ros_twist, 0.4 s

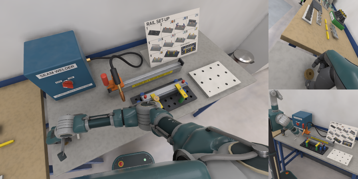R 265 332 25, 1 0 -100, 0 100 0, 24, tips 15 19 125, 15 74 126, 7 43 74, -10 40 66, -22 39 60. Base. Head -9 59. Camera 120 -10 702, 50 -8 -86, -15 -99 0

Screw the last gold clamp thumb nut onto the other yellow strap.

twist: {linear: {x: -0.002, y: -0.002, z: -0.022}, angular: {x: 0.00, y: 0.00, z: 0.00}}
gripper: {position: 0.025}
thumb: {thumb_x: 0.000, thumb_y: 0.000, thumb_z: 0.000}
index: {index_x: 0.000, index_y: 0.000, index_z: 0.000}
middle: {middle_x: 0.000, middle_y: 0.000, middle_z: 0.000}
ring: {ring_x: 0.000, ring_y: 0.000, ring_z: 0.000}
little: {little_x: 0.000, little_y: 0.000, little_z: 0.000}
cmd_vel: {linear: {x: 0.000, y: 0.000}, angular: {z: 0.000}}
head: {pan: 0.00, tilt: 0.00}
